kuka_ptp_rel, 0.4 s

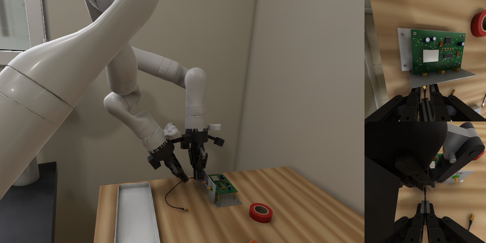R joints 17 42 -40 107 83 55 60, 549 -74 52, 57 -13 -81, -22 -98 0, 1. L joints 29 56 -2 52 -16 68 -14, 603 -81 55, -6 -29 -96, -18 -94 29, 16. Camera 236 -654 425, 44 85 -28, 89 -45 5

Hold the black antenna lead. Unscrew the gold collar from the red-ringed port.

R: GRIP(0.5)
L: PTP_REL {A1 8.80, A2 6.08, A3 7.49, A4 -15.22, A5 8.52, A6 14.02, A7 -9.00}
L: GRIP(0.0)
